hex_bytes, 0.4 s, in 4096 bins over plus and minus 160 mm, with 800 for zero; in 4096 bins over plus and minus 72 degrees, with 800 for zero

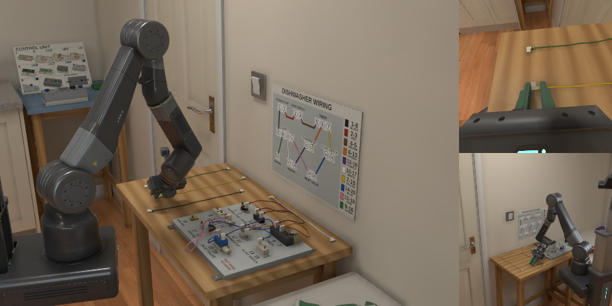R -237 706 1586, -34 68 65, 89 0 46, 17. Base. Camera 723, 0 34 94, 100 1 0

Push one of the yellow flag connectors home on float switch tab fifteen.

91F86B6E981F7E77E5FFF800800800
